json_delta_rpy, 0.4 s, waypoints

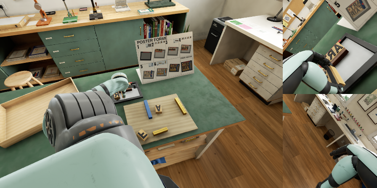R 413 -224 1061, 0 0 -100, 100 0 0, 81, tips 13 -10 103, 18 89 104, 3 90 105. L 209 640 867, -1 -1 -100, -22 -98 1, 46, tips 13 -9 105, 17 -67 105, 4 -67 105. Base. Head 61 46. Camera 48 72 1475, 31 61 -73, 88 -48 -3

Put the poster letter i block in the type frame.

{"right": {"position": {"x": 0.1, "y": 0.2, "z": 0.3}}, "left": {"position": {"x": -1.7, "y": 23.6, "z": -11.9}, "rotation": {"roll": 0.4, "pitch": -0.2, "yaw": -0.3}, "grip": 0.38, "thumb": {"thumb_x": 0.8, "thumb_y": -10.9, "thumb_z": -0.9}, "index": {"index_x": 0.2, "index_y": 6.2, "index_z": -0.6}, "middle": {"middle_x": 0.2, "middle_y": 3.9, "middle_z": -0.9}}}
